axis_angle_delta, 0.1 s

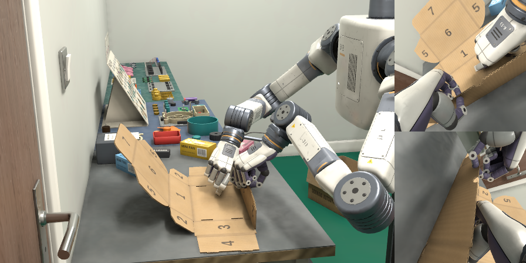R 475 -39 2, 38 -6 -92, 18 98 1, 31, tips 14 15 108, 16 78 108, 6 43 74, -10 40 66, -21 39 60. L 412 89 53, 1 0 -100, -100 2 -1, 0, tips 18 -39 104, 19 -54 105, 7 -46 63, -10 -43 55, -22 -42 50. Base. Camera 644 1303 582, -8 -95 -28, -100 9 -2

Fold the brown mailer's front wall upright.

right position: 0.0 -0.3 -1.3; rotation: -0.59 0.80 0.14 0.8; gripper: 3.4; thumb: 0.2 -0.4 0.3; index: 0.1 0.0 0.1; middle: 0.0 0.0 0.0; ring: 0.0 0.0 0.0; little: 0.0 0.0 0.0
left position: 0.2 0.1 -0.8; rotation: 0.48 0.87 -0.12 0.5; gripper: 0.0; thumb: 0.2 -1.5 -0.9; index: 0.2 1.1 -0.6; middle: 0.0 0.0 0.0; ring: 0.0 0.0 0.0; little: 0.0 0.0 0.0
base: 0.0 0.0 0.0
